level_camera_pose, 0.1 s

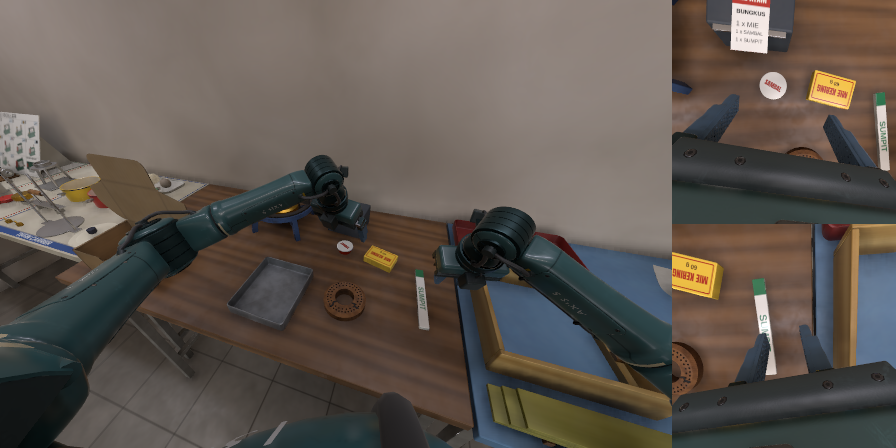R 252 395 326, 7 93 37, 99 -2 -13, 38. L 22 370 471, 22 91 37, 85 1 -53, 104. Base. Head 13 37. Camera 492, 0 60 80, 100 0 0
R563599331507593537599498487038 L506592368522591537585501447104 B500500500 E500500

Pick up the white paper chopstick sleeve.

R556605335507595531598499479038 L505597370522591536585501447104
